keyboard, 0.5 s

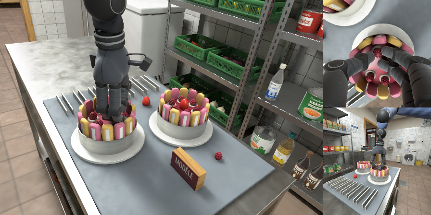R -78 336 474, 7 100 7, -21 8 -97, 8, tips 0 -16 176, 15 18 178, -15 11 176. Base. Camera 434, 5 55 83, 100 -9 0

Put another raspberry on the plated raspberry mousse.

> z9 thumb 0 -6 1 index 0 7 1 middle 0 4 0
